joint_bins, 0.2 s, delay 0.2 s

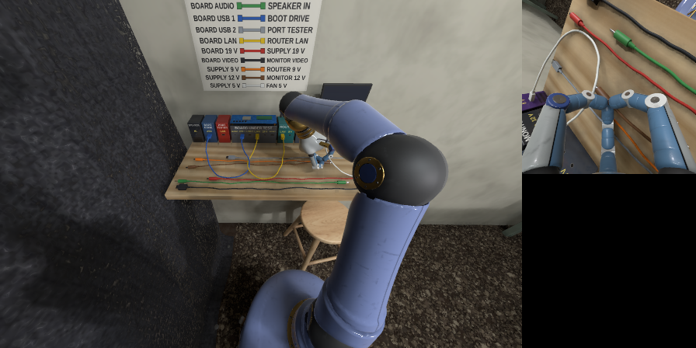R joints 20 17 35 90 -43 85 -71, 509 -74 31, 4 -55 -84, -5 83 -55, 4, tips 0 -11 131, 9 4 133, -9 3 133. Torso joints 261. Base. Head 0 44. Camera 22 151 439, 72 0 -69, 0 -100 0

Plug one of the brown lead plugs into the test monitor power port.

128 128 128 128 128 128 127 0 128 129 127 126 127 127 130 127 127 128 128 128 128 128 128
